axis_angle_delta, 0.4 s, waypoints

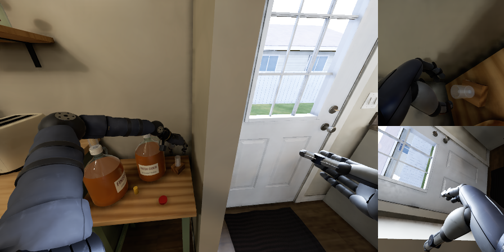R 490 -59 1131, 53 85 1, 80 -49 -33, 96, tips 15 -12 123, 21 106 124, 4 106 125, -13 107 122, -28 104 102. L 597 454 871, 23 26 -94, -76 65 0, 50, tips 16 -14 124, 24 -80 126, 6 -79 126, -10 -40 66, -21 -39 60. Base. Camera 126 52 1315, 75 51 -42, 56 -83 0

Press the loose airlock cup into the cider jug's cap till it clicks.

right position: 0.0 0.0 0.0
left position: 0.1 0.1 -1.0; rotation: 0.57 0.43 0.70 0.7; gripper: 5.0; thumb: 0.0 0.0 0.0; index: 0.0 0.0 0.0; middle: 0.0 0.0 0.0; ring: 0.0 0.0 0.0; little: 0.0 0.0 -0.1
base: 0.0 0.0 0.0
